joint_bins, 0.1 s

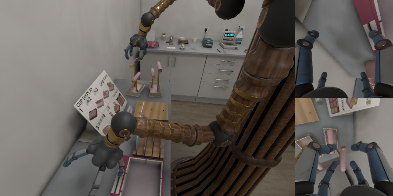R joints 74 107 -116 128 63 -52 118, 602 -428 316, 36 -9 -93, 55 -78 29, 70, tips 0 -45 179, 44 0 179, 0 45 179, -45 0 178. L joints 78 -10 -61 120 -4 -87 -7, 604 338 117, 46 8 -88, -86 -22 -47, 195, tips 0 110 179, 110 0 179, 0 -110 179, -110 0 179. Torso joints 542. Base. Camera 353 667 719, 11 -82 -56, -99 -14 2

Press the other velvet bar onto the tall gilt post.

117 130 131 129 134 118 135 91 128 128 128 128 128 128 128 128 128 128 128 128 128 128 128 128 128 128 128 255 128 128 128 128 128 128 128 128 128 128 128 128 129 128 128 128
